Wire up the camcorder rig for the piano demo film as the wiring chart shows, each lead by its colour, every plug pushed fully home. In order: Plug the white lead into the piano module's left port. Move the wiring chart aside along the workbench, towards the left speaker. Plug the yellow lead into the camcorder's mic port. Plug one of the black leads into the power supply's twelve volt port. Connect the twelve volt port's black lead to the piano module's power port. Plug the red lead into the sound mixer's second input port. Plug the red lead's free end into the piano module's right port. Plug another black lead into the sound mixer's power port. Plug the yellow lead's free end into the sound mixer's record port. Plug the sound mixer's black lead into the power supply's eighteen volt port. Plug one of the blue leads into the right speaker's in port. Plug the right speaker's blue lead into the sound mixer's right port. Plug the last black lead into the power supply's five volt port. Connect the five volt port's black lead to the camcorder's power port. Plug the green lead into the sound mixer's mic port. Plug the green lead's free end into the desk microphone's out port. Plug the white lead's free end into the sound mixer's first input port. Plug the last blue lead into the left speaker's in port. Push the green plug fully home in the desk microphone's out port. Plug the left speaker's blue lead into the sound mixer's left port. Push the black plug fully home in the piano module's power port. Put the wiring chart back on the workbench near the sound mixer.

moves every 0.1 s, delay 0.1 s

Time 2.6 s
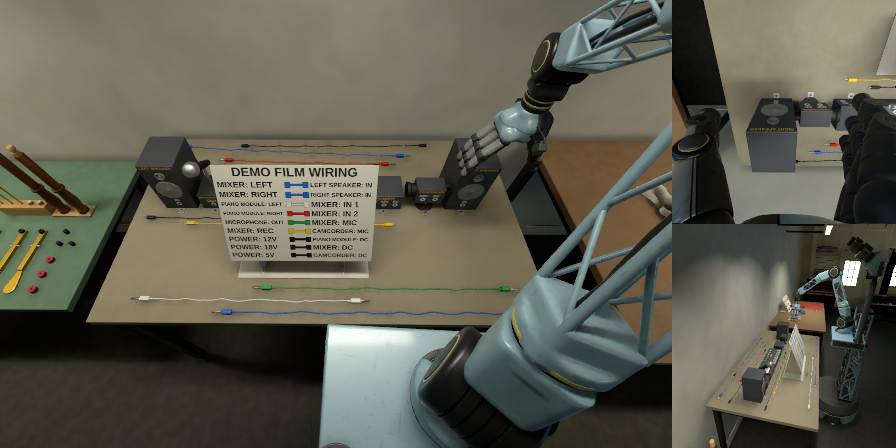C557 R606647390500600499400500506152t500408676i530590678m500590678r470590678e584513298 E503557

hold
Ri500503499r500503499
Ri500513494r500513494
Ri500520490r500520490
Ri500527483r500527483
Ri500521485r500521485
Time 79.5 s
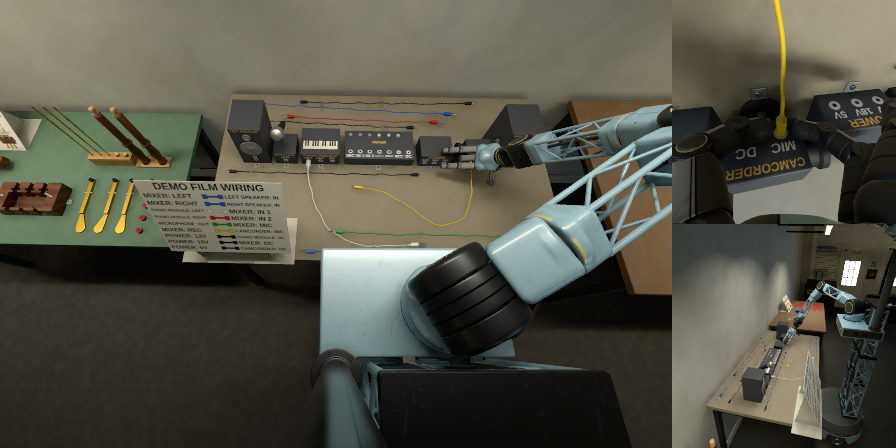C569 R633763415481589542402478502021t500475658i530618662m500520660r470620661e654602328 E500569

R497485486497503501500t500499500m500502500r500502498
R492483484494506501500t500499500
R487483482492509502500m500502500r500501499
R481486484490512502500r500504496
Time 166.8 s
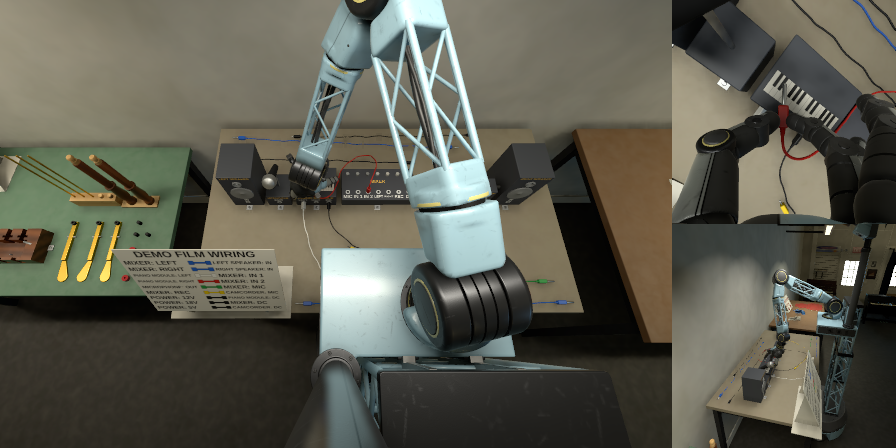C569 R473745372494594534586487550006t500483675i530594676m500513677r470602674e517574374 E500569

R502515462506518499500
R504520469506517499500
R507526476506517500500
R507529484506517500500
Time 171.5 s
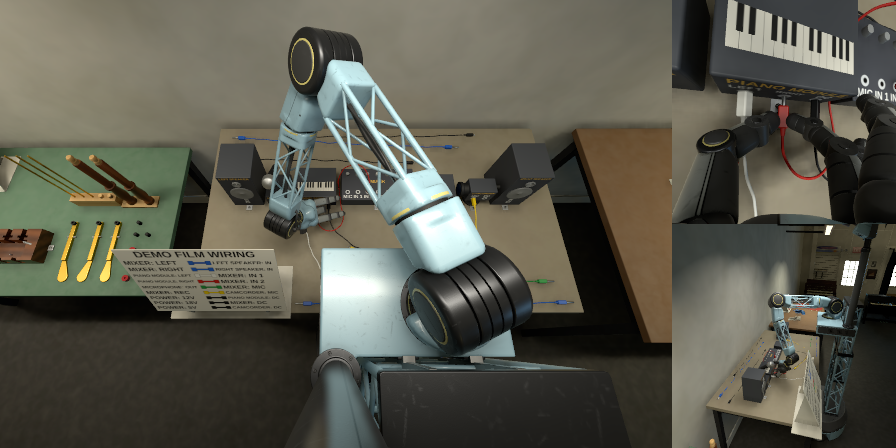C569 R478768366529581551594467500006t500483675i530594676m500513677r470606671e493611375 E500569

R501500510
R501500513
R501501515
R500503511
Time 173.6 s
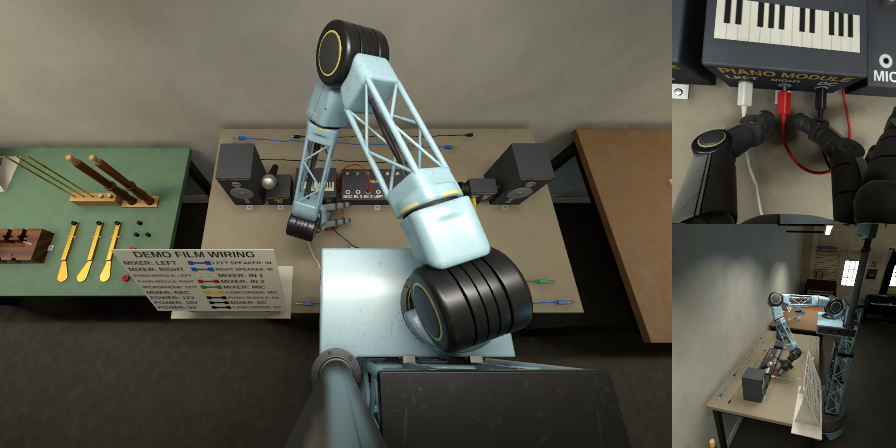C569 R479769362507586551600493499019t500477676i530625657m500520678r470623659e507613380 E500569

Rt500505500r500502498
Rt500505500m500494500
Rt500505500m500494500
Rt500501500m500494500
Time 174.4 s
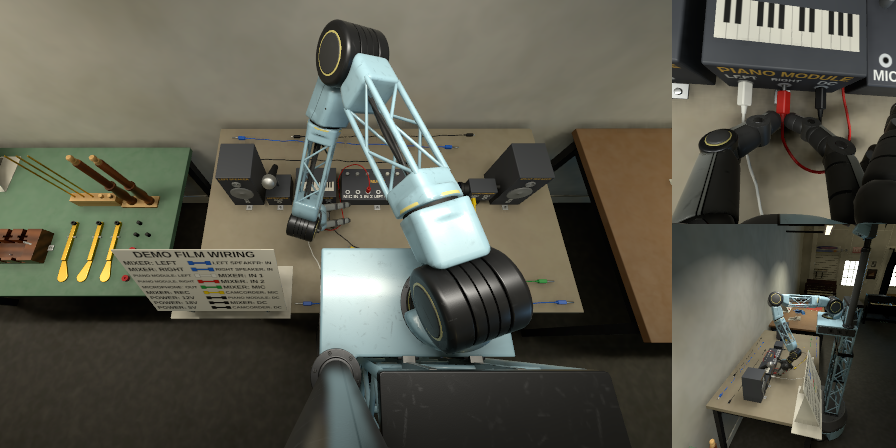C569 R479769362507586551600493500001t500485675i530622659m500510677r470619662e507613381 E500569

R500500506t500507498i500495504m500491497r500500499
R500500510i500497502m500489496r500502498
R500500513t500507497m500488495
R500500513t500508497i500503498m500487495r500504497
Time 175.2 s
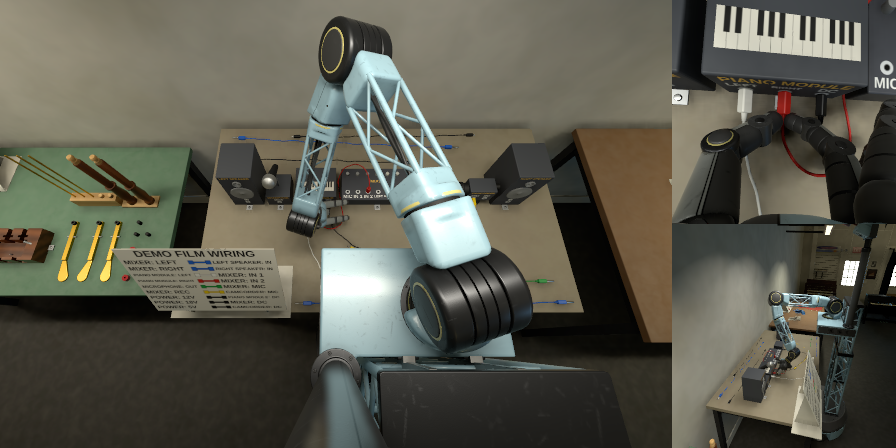C569 R479769365506586550600493500000t500486675i530617664m500510677r470618663e508611381 E500569

Rt500511495i500501499m500482492r500499501
R500501509t500512495i500502498m500481491r500498502
R500500505i500502498m500480491
R500500500m500479490r500499501
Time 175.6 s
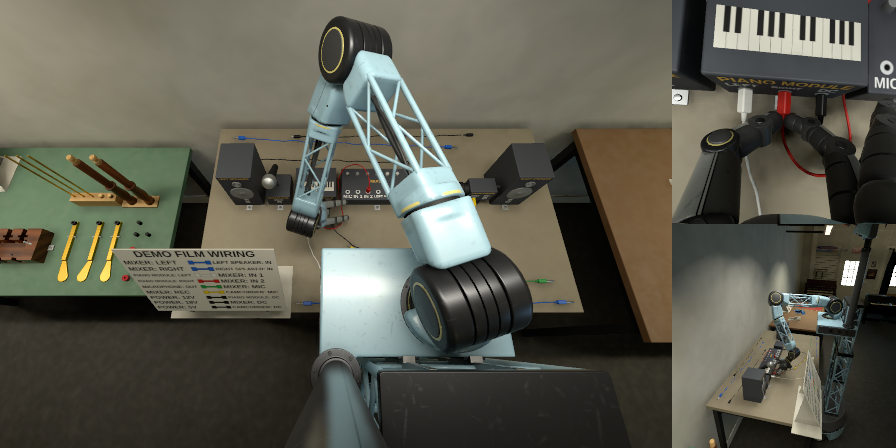C569 R479769365506586550600493500000t500487675i530612667m500510677r470615665e508611381 E500569

R500500500t500507497i500503498m500487494r500503497
Rt500498499i500506496m500501498r500505496
Rt500492501i500512490m500510501r500508493
Rt500491501i500509492m500512501r500507494
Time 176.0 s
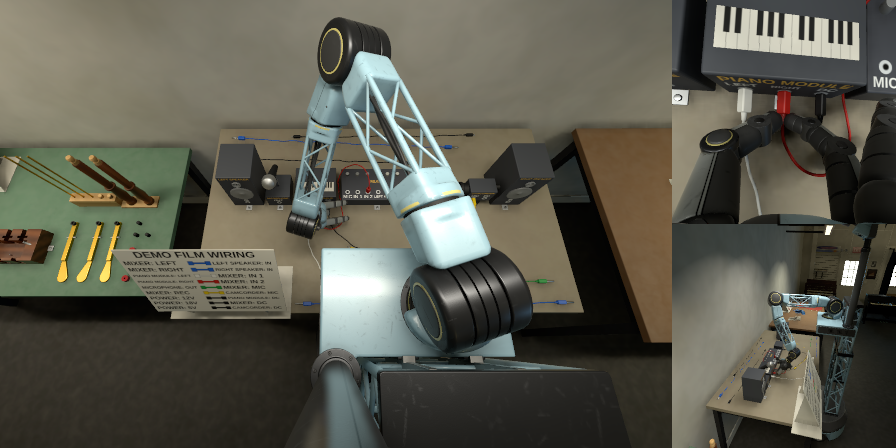C569 R479769364506586551600493500004t500484675i530616665m500512676r470621661e507612381 E500569

Rt500491501i500509492m500511502r500504496
Rt500494501i500509492m500504501r500505496
Rt500498500
R500500499i500505496r500503497
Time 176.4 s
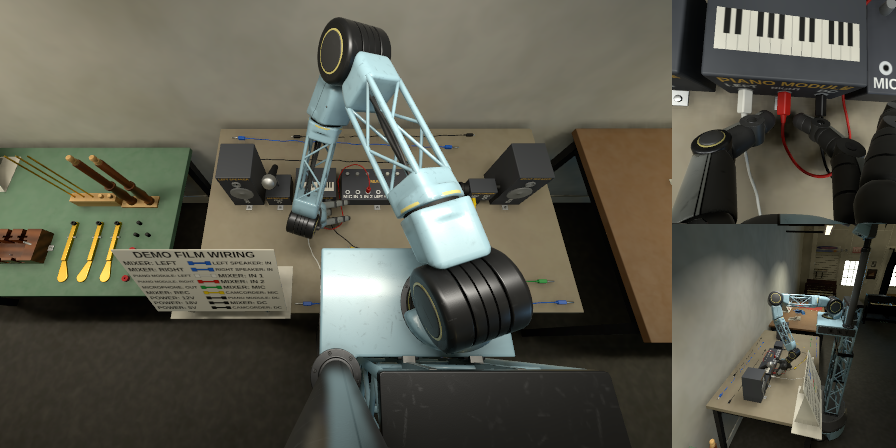C569 R479769364507586551600493499021t500476676i530623659m500521678r470624658e507612381 E500569

R500498497t500501500
R500494494
R500489491
R500486488
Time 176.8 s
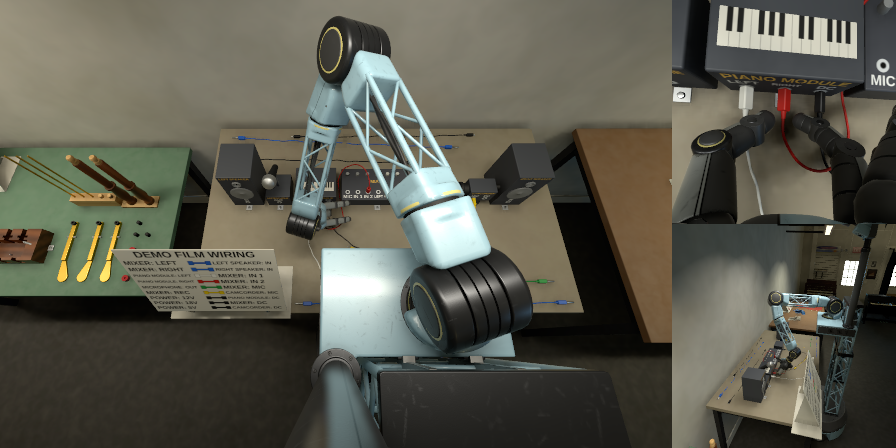C569 R479767362506586551600493500020t500477676i530625657m500521678r470625657e507610380 E500569

R501482485
R503478486
R508474492
R515472499
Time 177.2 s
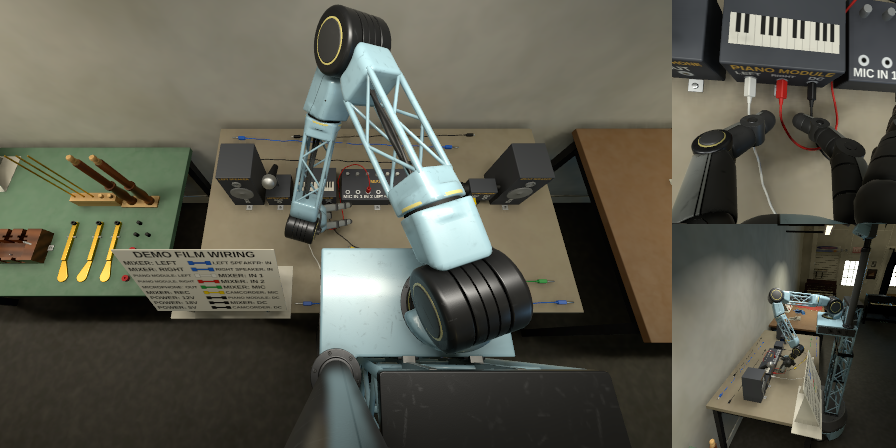C569 R481757357506586551600493500020t500477676i530625657m500521678r470625657e507603380 E500569

R522469507
R526468513
R526470514
R523474513
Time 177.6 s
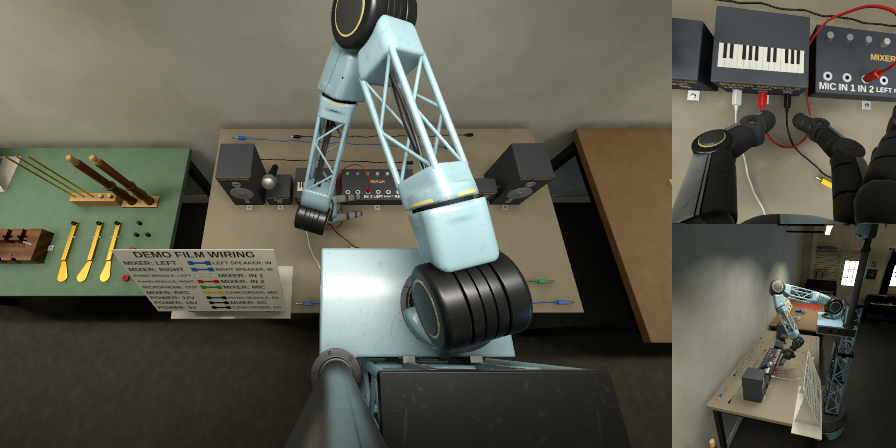C569 R490744361506586551600493500020t500477676i530625657m500521678r470625657e518587379 E500569

R517481510
R511488506
R505494503
hold
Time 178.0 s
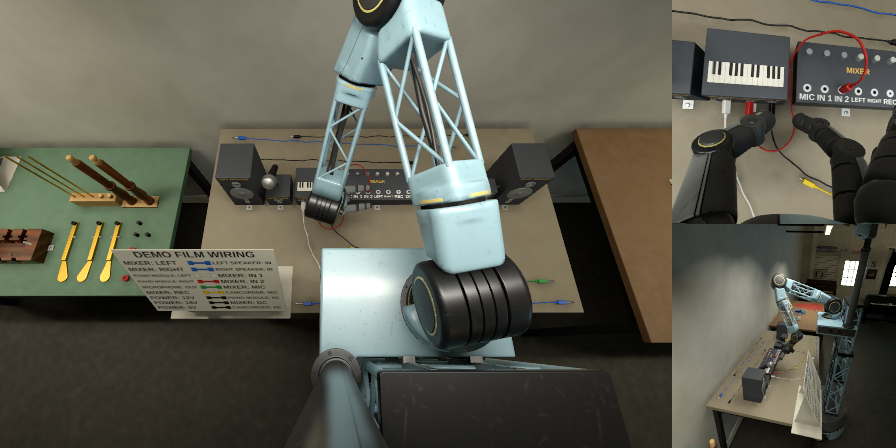C569 R496738364506586551600493500020t500477676i530625657m500521678r470625657e524580378 E500569

hold
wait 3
R500501500
hold
hold
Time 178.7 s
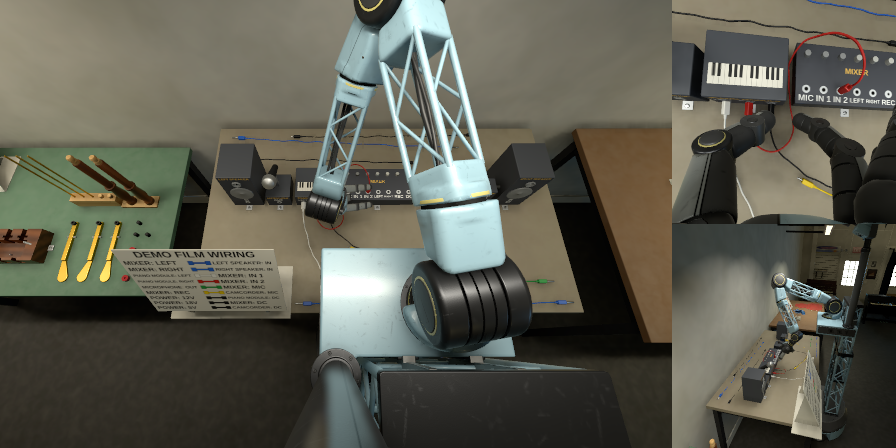C569 R496738364507586551600493500020t500477676i530625657m500521678r470625657e524580378 E500569

hold
Rt500497501m500503501
Rt500480506m500520505
Rt500460507m500545505
Rt500444501m500554500
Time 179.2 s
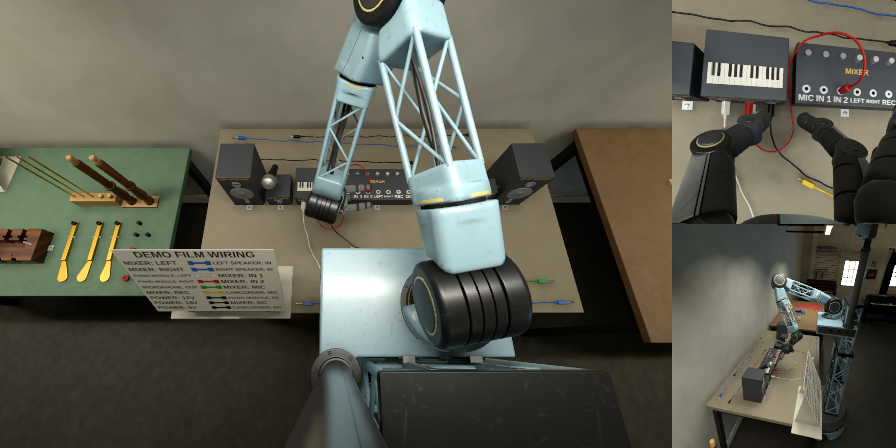C569 R496738364507586551600493500059t500460682i530625657m500542684r470625657e524580378 E500569

Rt500450495m500548494
hold
Rt500482494
Rt500490497
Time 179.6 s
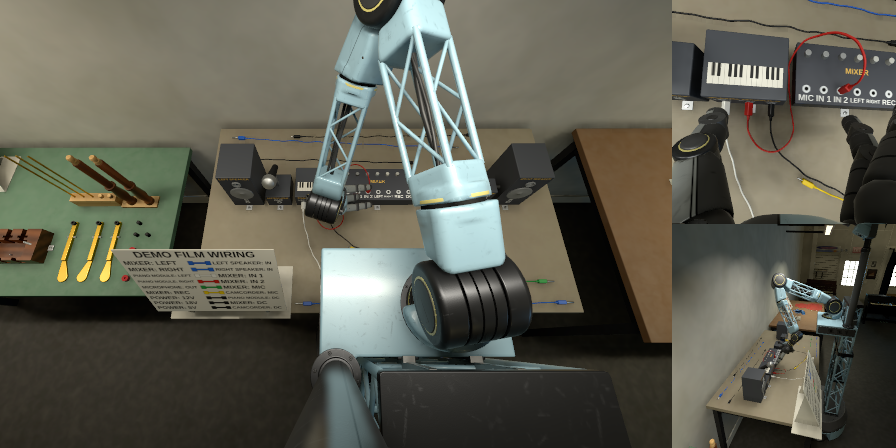C569 R496738364507586551600493500152t500412678i530625657m500589678r470625657e524580378 E500569

hold
R500499500t500502499m500496500
R500497499t500508500m500493500
R500493497t500510499m500490500
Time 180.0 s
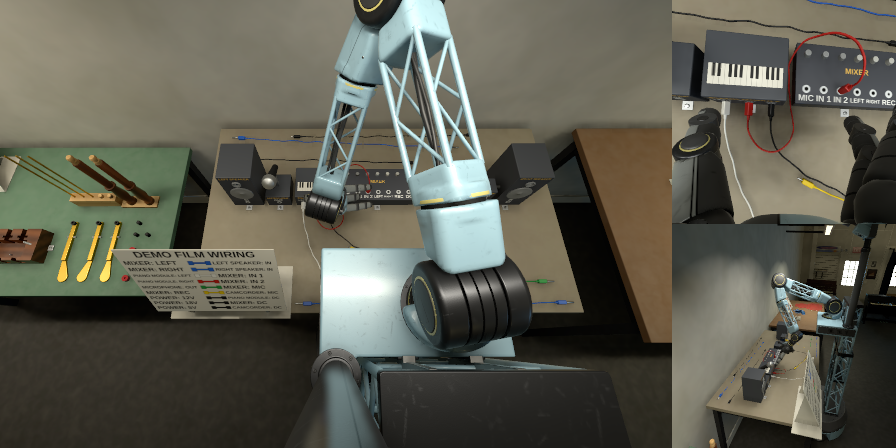C569 R496738364507586551600493500150t500412677i530625657m500585678r470625657e524579378 E500569

R500489496t500510499m500490500
R501486496499499500500t500509500m500490500
R502484497499498499500t500508500m500490500
R504485497498496498500t500507500m500490500
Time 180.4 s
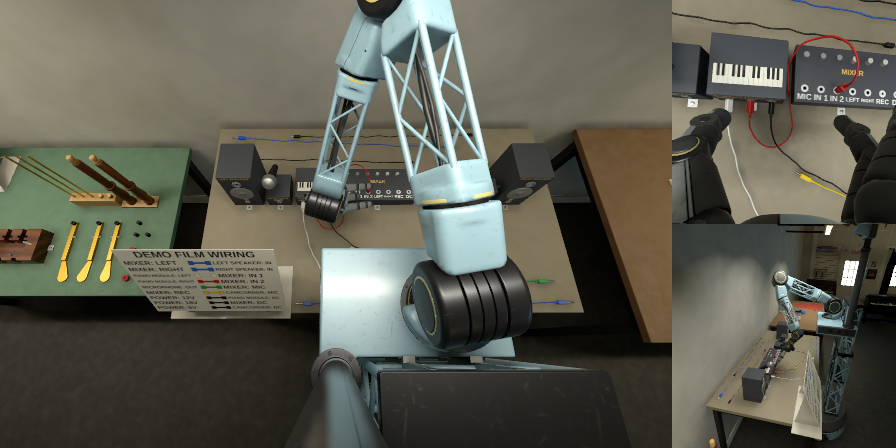C569 R496732362506586550600492501125t500423676i530625657m500572678r470625657e525573376 E500569

R504487498497494497500t500506500m500489500
R506490501497492496500t500507500m500489500
R508493502497491495500t500507500m500489500
R509496504496491495500t500508499m500489500
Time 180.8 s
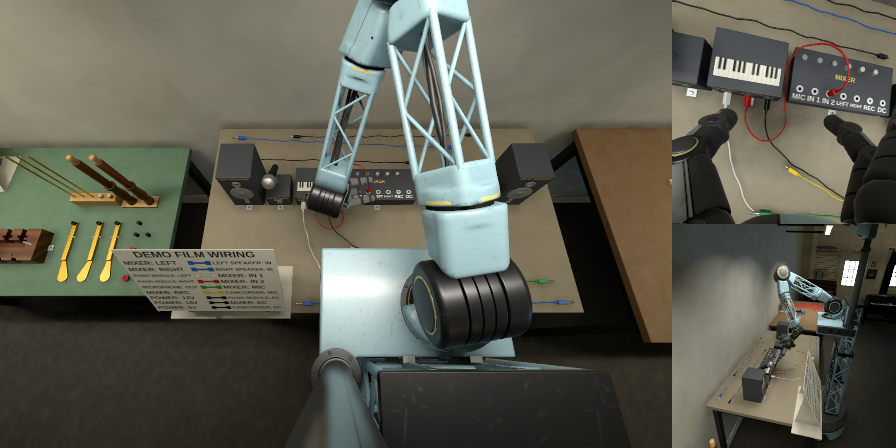C569 R499728362506588548598487513104t500431677i530625657m500558678r470625657e527564372 E500569

R509498505496491496500t500509499m500489500
R510499506496491496500t500509500m500489496
R512500507496491496500t500509500m500489491
R513500508497491496500t500509500m500489486
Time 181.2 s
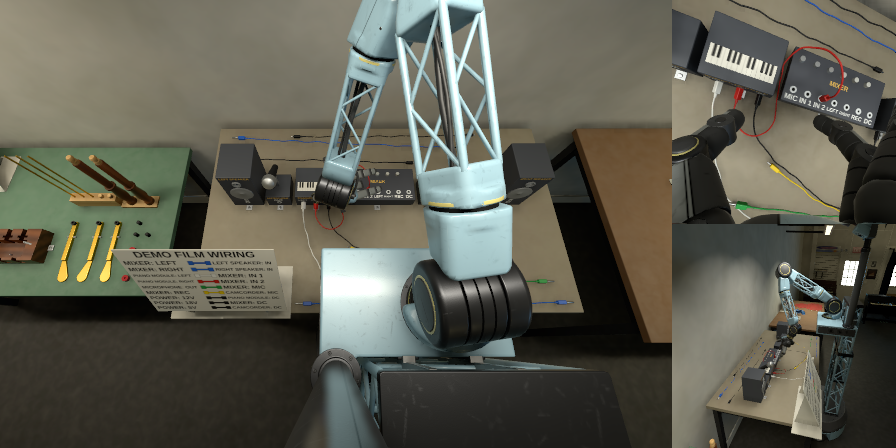C569 R503727365505590543594482527079t500440676i530625657m500543674r470625657e530559370 E500569

R514501509497490496500t500509500m500490486
R515502510496490496500t500509498m500491491
R515502511496491496500t500510493m500491496
R516501511497491496500t500511488m500490499
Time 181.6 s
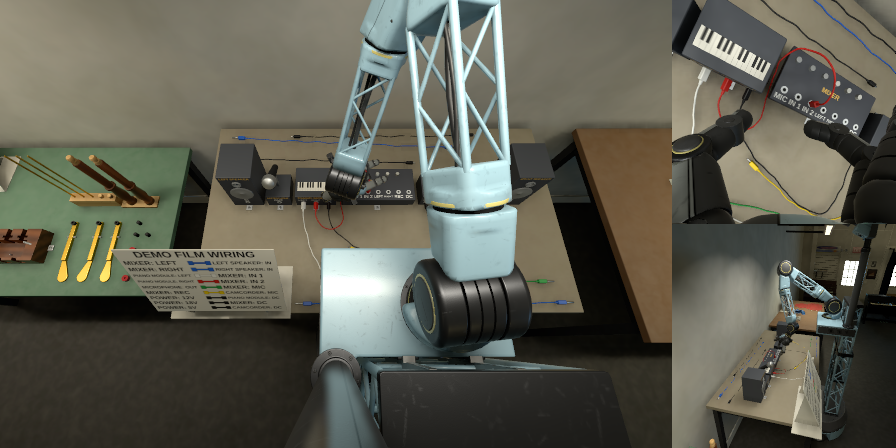C569 R509728369504592539588478542055t500452674i530625657m500531660r470625657e533555368 E500569

R516502512497491496500t500511485m500495500
R517502513496491496500t500510488m500495500
R517502513496490497500t500509493
R518501514497490497500t500507498m500498500
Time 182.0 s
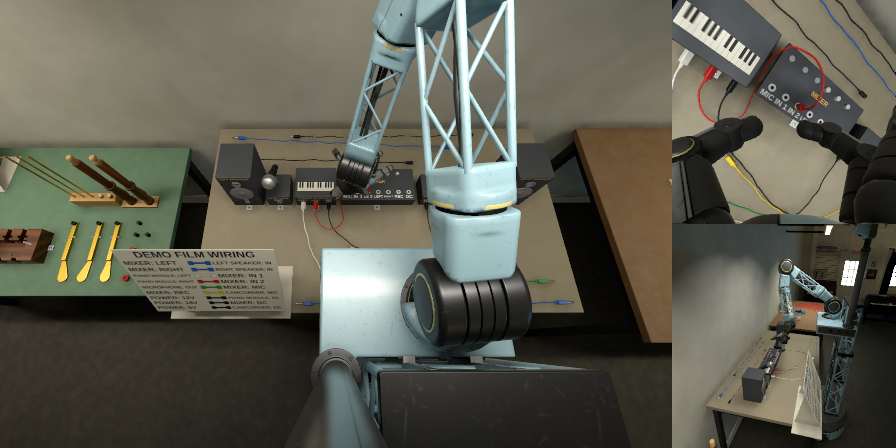C569 R516729374504594535580476555034t500466658i530625657m500523660r470625657e537552366 E500569

R519502515497490497500t500506500
R519502516497491497500t500505501
R519501516497491497500t500502500m500499499
R520500517496490497500t500504499i500497502m500495498r500497503
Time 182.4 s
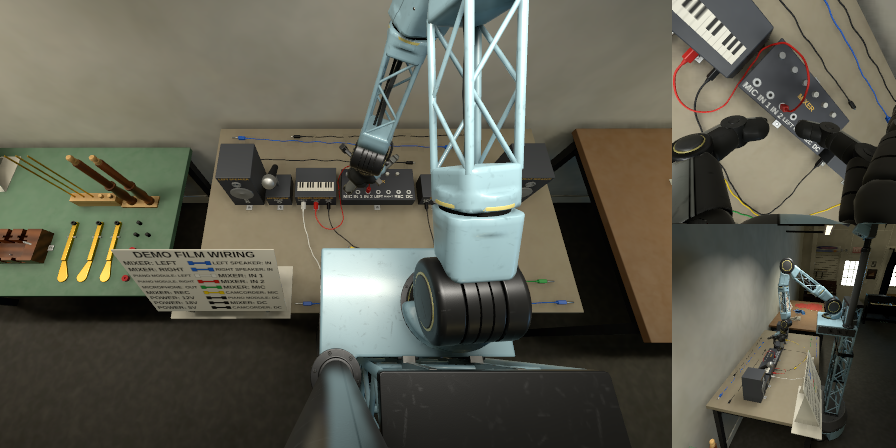C569 R524730381503595531570475568027t500472658i530625657m500523660r470625657e540550365 E500569

R520501517496490497500t500502500i500499500m500500501r500500501
R520501518497490497500t500502500i500500499m500498500r500499501
R521501518497490497500i500502498m500502501r500501499
R522501519497490497500t500501500i500501500m500502500
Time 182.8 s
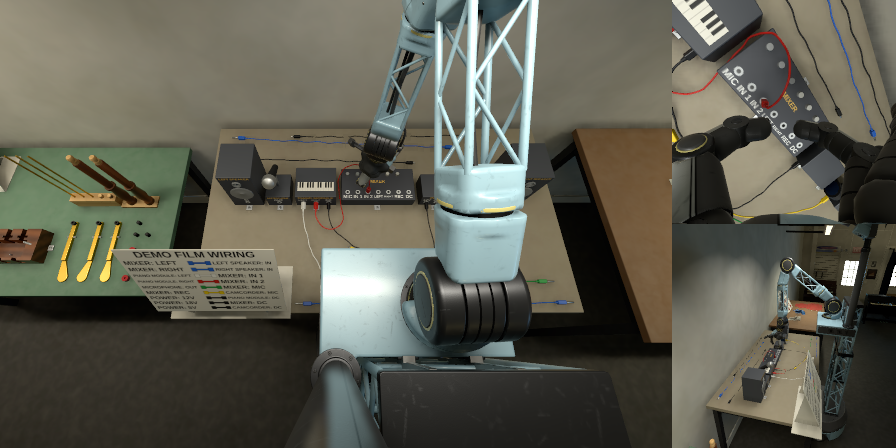C569 R532731387503596527559477578023t500474658i530623657m500521660r470623658e542549365 E500569

R521502519497490498500
R521503519497490498500i500500501
R522503519497491498500
R521503519497490498500
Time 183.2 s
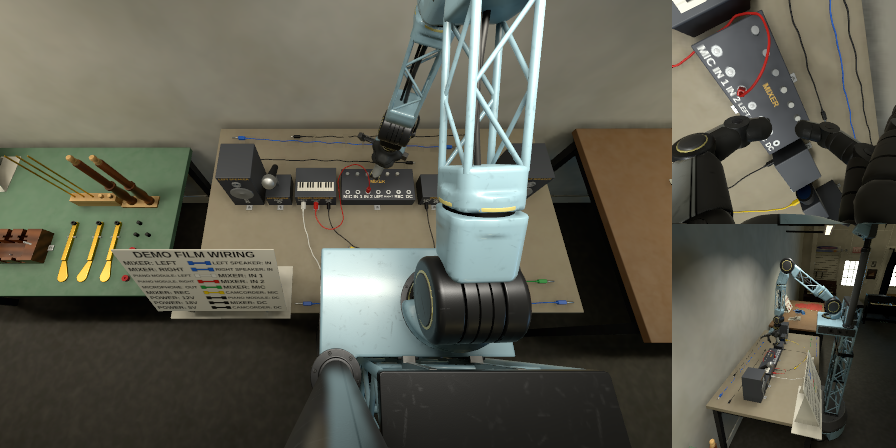C569 R541732395502597523545479587025t500474658i530625657m500523660r470623658e545550365 E500569

R522504519497490498500i500501499
R522506520497490498500
R522507520497490498500
R521508519497490498500
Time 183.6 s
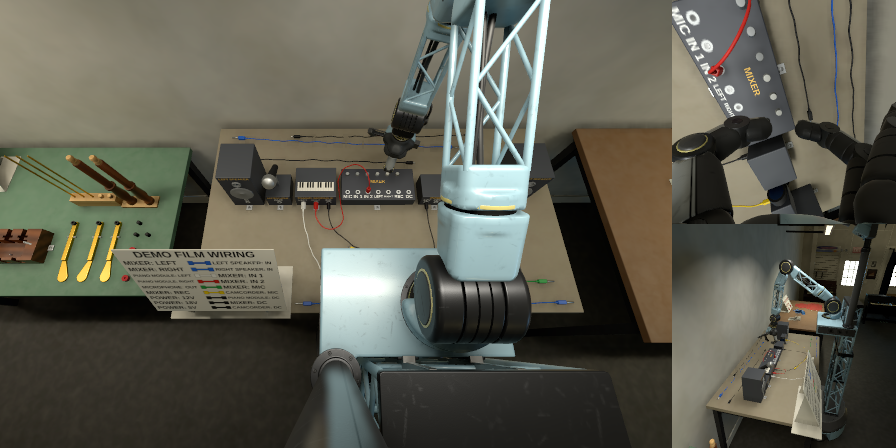C569 R552734405501598518529483594025t500474658i530623659m500523660r470623658e551553368 E500569

R521510518497490498500
R522512517497490499500
R522514517497490499500
R521516517498490499500
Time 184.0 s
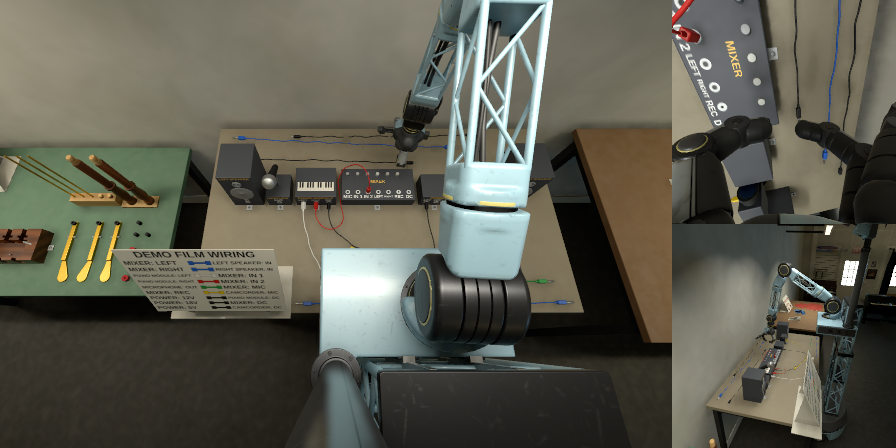C569 R560739411501599513515487598025t500474658i530623659m500523660r470623658e555558371 E500569

R519518516498490499500
R519519515498490499500
R519521513497490499500
R517523512497490500500
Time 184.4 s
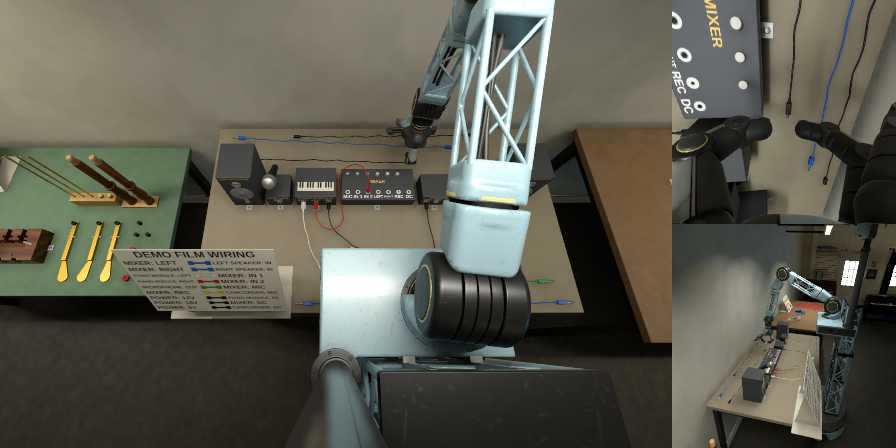C569 R569748419500600509498491600025t500474658i530623659m500523660r470623658e564570376 E500569

R515523512498490500500
R514523510498490500500
R511523507498491500500
R508521505498492499500
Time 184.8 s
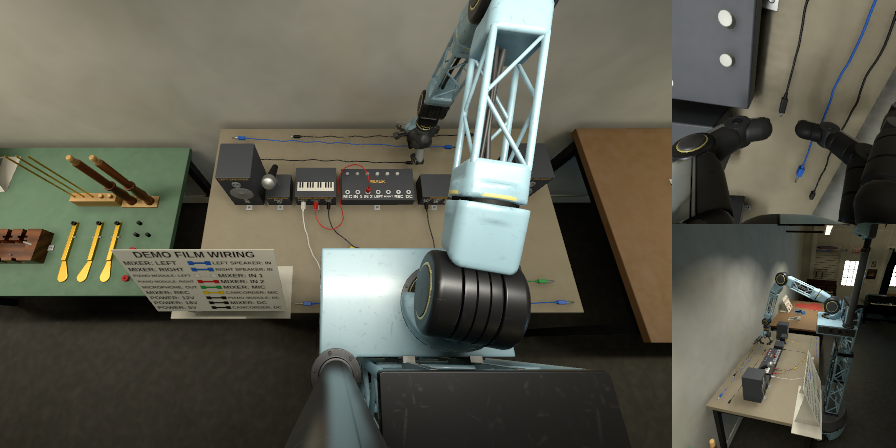C569 R575757423499600505484495599025t500475658i530623659m500523660r470623658e570578379 E500569

R506517503499493499500
R503512503499495500500
R502508501500497500500
R501504501500499500500
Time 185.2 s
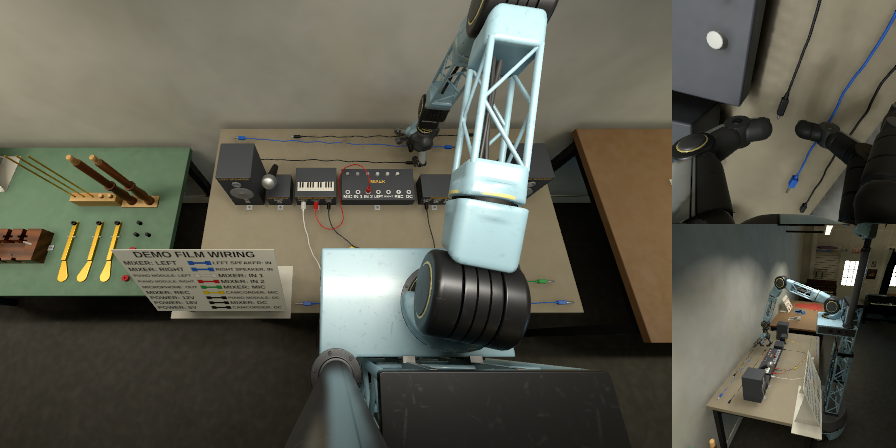C569 R577764424499600503475497597025t500475658i530623659m500523660r470623658e573587381 E500569

hold
R499500499500500500500
R500500499
hold
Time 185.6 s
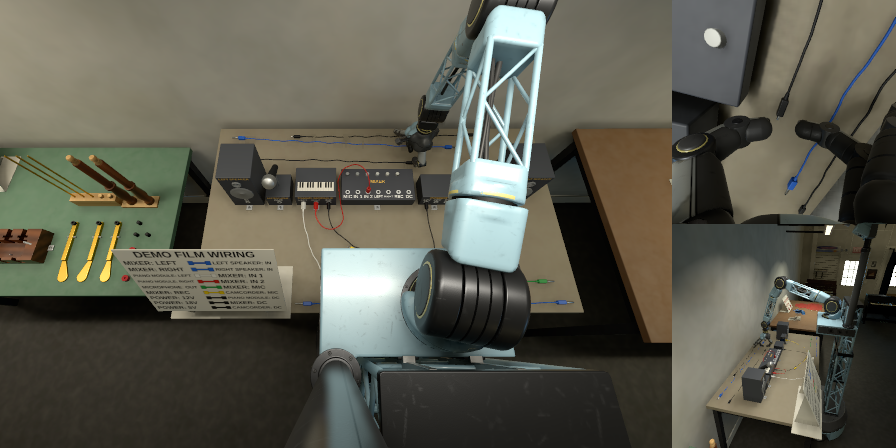C569 R577765424499600503475497597025t500475658i530623659m500523660r470623658e573587381 E500569

R500502500500500501500
R500505500500500503500
R500511500499501505500
R501516500498502508500
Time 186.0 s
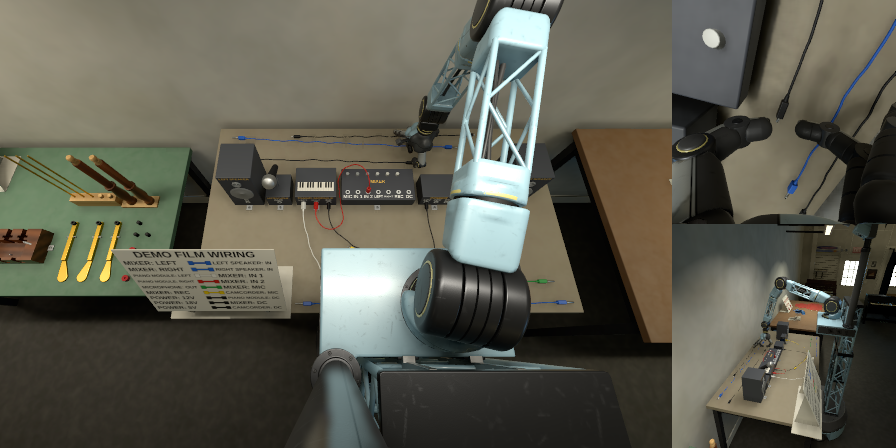C569 R577767424496600502475497597025t500475658i530623659m500523660r470623658e578590381 E500569

R501520500498502509500
R501521500499501509500
R500520500499501507500
R500516500500501504500
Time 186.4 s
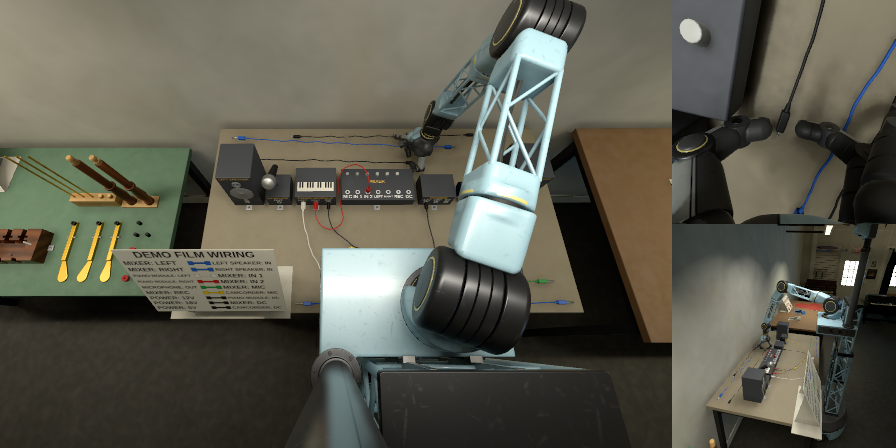C569 R577775424485599499477497597025t500475658i530623659m500523660r470623658e589599379 E500569

R500511500
R500506500500500501500
R500504500t500500501
hold
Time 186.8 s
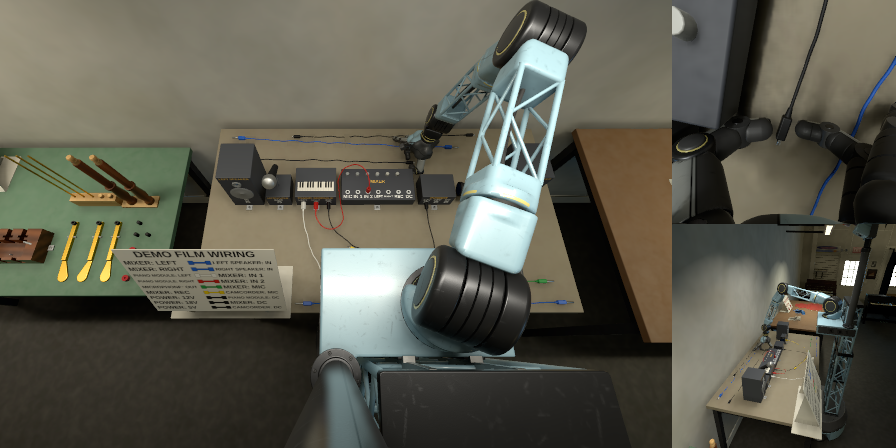C569 R577778424482598499478497597024t500475656i530623659m500523659r470623658e594605379 E500569

Rt500500502
Rm500500501
hold
Rt500502502m500497501
Rt500504501m500496500
Rm500495500
Rt500503501m500496500
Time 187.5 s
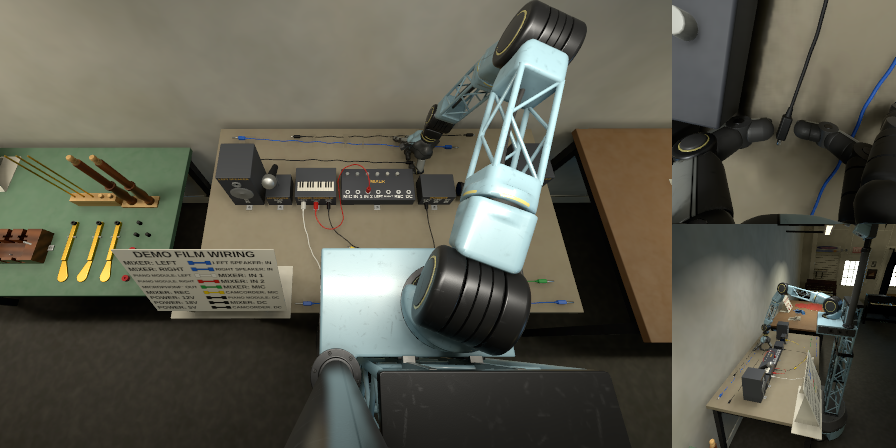C569 R577778424483598499478497598020t500477657i530623659m500521660r470623658e594604379 E500569

Rm500496501
Rt500502502m500496501
Rt500502502m500496501
Rt500503501m500496500
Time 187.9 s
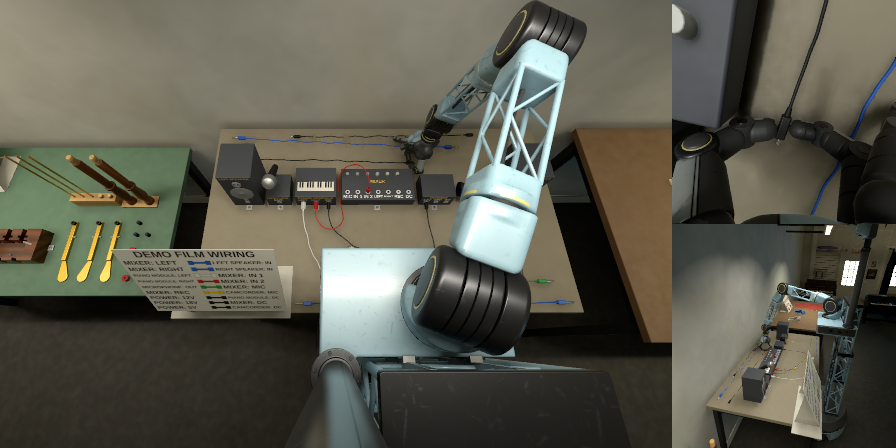C569 R577778424483598499478497598011t500480657i530623659m500515660r470623658e594604379 E500569

Rt500501499i500501499m500495497r500501499
Rt500508496i500498501m500485491r500498502
Rt500514492i500495504m500476484r500494505
Rt500515492i500493506m500475483r500491507
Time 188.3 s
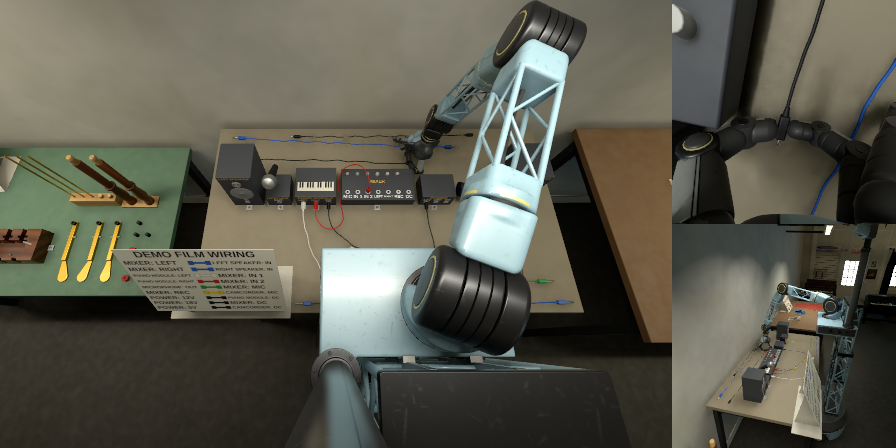C569 R577779424483598499478497597006t500482655i530619662m500512658r470622659e594605379 E500569

R499501500t500517492i500494505m500474483r500489508
R499499499i500495503r500489508
R501494498i500496503r500491507
R503488498t500516491i500498501m500473481r500493505
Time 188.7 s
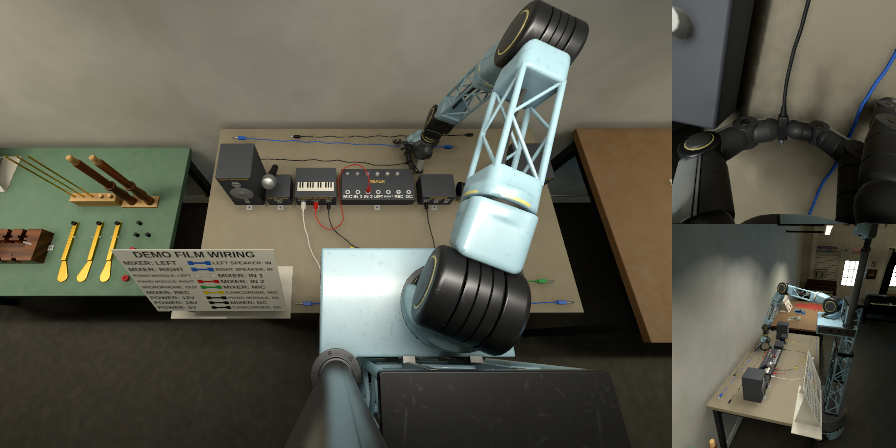C569 R577778425482598501478495597005t500483656i530608670m500512659r470614666e595603378 E500569

R509485499499501500500
R518483500500502500500t500515492m500474483r500499500
R530485501501504500500t500511494i500495503m500479487r500501500
R541490502503505500500t500508496i500492505m500484491r500501500
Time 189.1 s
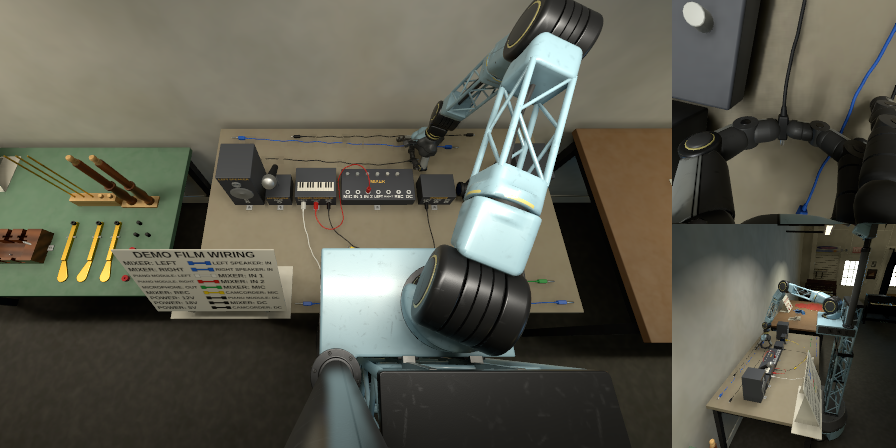C569 R582771424483598501480495598005t500484656i530608670m500512659r470603673e600597375 E500569

R549494503504507501500t500506497m500487493r500502499
R554496502505508501500i500497501r500502499
R555498500505508501500i500501499
R553500499505507501500i500500499r500502499
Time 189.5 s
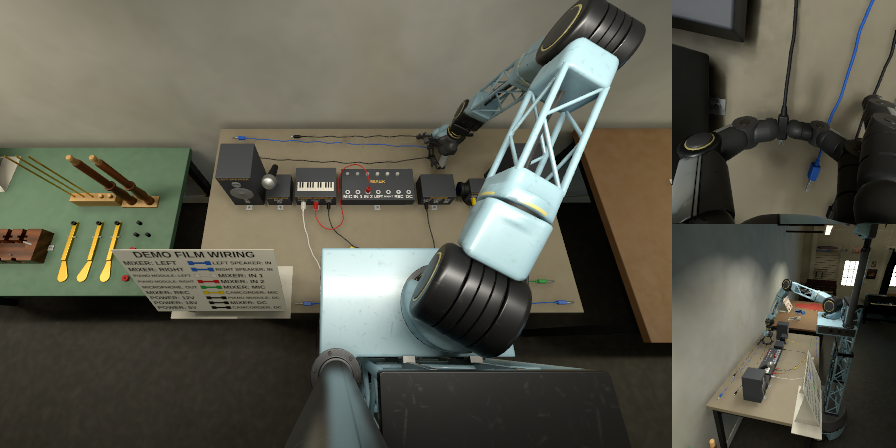C569 R603769425482598509490489599006t500483657i530600675m500512660r470606672e616598366 E500569

R547505497504506500500i500498501
R539511496503505500500
R528515496503503500500t500508496i500496502m500486491r500501499
R519515498502502500500t500507497i500497501m500487493
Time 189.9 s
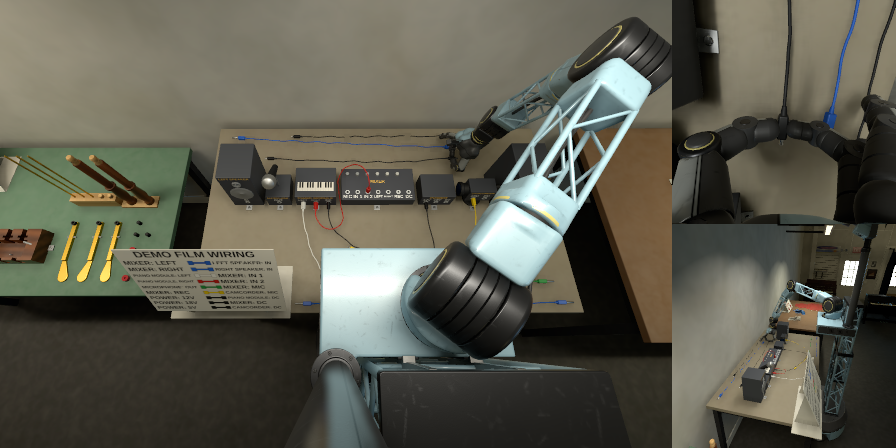C569 R620771425483597515498484599006t500483657i530599675m500512660r470607671e626602360 E500569

R510513498t500508496m500486491r500499500
R504509499501501500500t500507497i500498500m500487493r500497502
R500505499t500503498i500499500m500493496r500499501
Rt500500499i500501500m500499500r500501500
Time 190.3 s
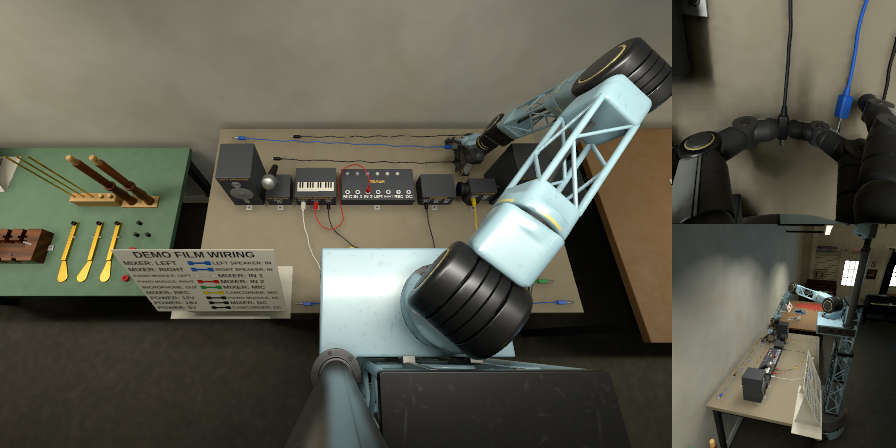C569 R626777424482597517500482598006t500483657i530596676m500512660r470606671e631608357 E500569

Rt500499500m500501500
R500500500
Rt500499500m500500499r500501499
Rm500500499
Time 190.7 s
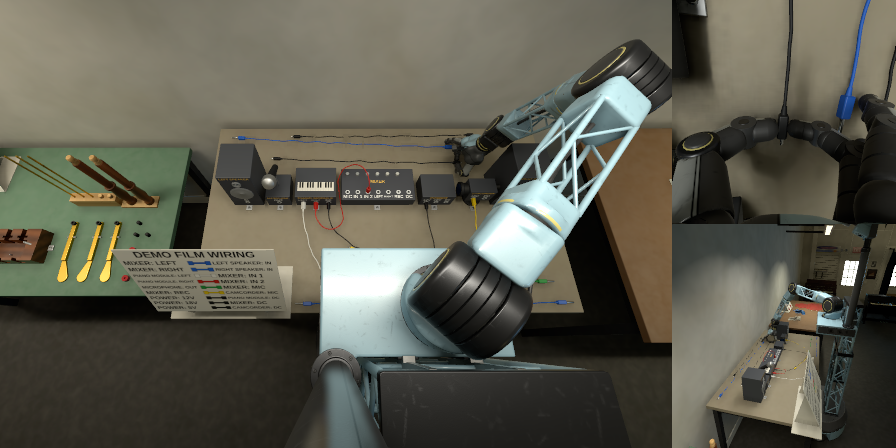C569 R626777424483597518500482598009t500481657i530597676m500514660r470607671e631608357 E500569

Rt500495500i500502499m500505499r500504497
Rt500492501i500514492m500509500r500506496
Ri500520488r500515489
Rt500498501i500519487m500504501r500513491
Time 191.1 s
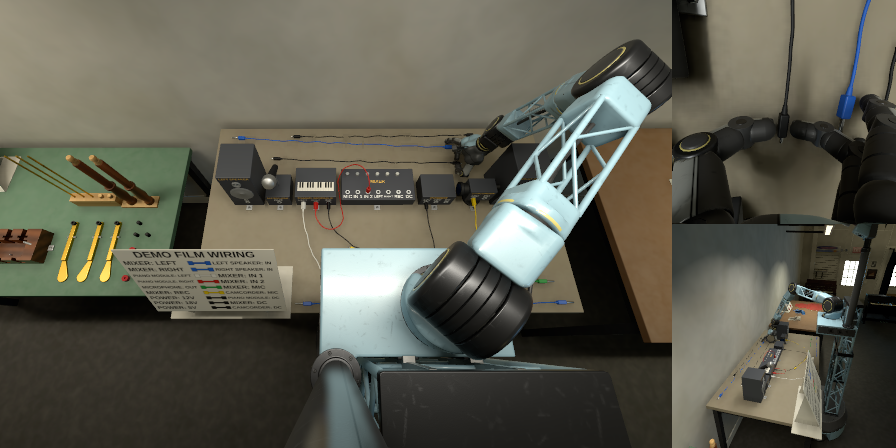C569 R626777424483597518500482598021t500476657i530605672m500520660r470606671e631608357 E500569

Ri500513490r500509493
Ri500509493r500510491
Rt500501500i500506495
Rm500499500r500507494
